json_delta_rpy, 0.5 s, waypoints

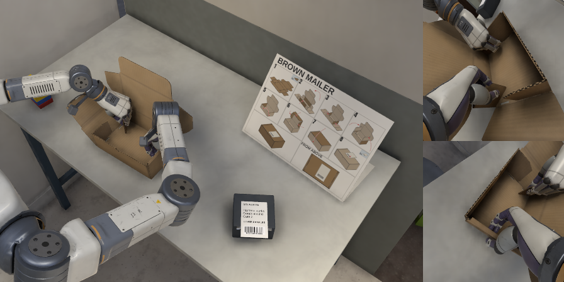R 575 -11 32, 4 -37 -93, -10 92 -37, 18, tips 16 27 123, 23 59 123, 6 61 122, -10 43 56, -22 42 51. L 596 187 45, 20 5 -98, -28 96 -1, 0, tips 18 -45 123, 16 -56 125, 7 -46 60, -10 -43 56, -22 -42 50. Base. Camera -1 -675 1219, 48 38 -79, 62 -78 0

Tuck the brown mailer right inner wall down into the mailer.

{"right": {"position": {"x": 2.3, "y": 1.7, "z": 9.2}, "rotation": {"roll": -0.3, "pitch": 0.2, "yaw": 0.0}, "grip": 0.17, "thumb": {"thumb_x": 0.0, "thumb_y": 1.7, "thumb_z": -1.0}, "index": {"index_x": 0.1, "index_y": -0.3, "index_z": -0.3}, "middle": {"middle_x": 0.0, "middle_y": 0.2, "middle_z": 0.0}, "ring": {"ring_x": -0.5, "ring_y": -0.5, "ring_z": 0.2}, "little": {"little_x": 0.5, "little_y": -0.3, "little_z": 0.9}}, "left": {"position": {"x": -1.1, "y": 1.0, "z": -18.4}, "rotation": {"roll": 0.2, "pitch": 2.1, "yaw": -0.3}, "thumb": {"thumb_x": 1.5, "thumb_y": -26.7, "thumb_z": -13.4}, "index": {"index_x": 6.1, "index_y": 29.4, "index_z": -15.1}, "middle": {"middle_x": -0.2, "middle_y": 0.6, "middle_z": 2.6}, "ring": {"ring_x": -0.2, "ring_y": -0.1, "ring_z": -0.1}, "little": {"little_x": -0.1, "little_y": -0.1, "little_z": 0.6}}, "base": {"forward": 0.0, "left": -0.1, "turn_left": 0.0}}
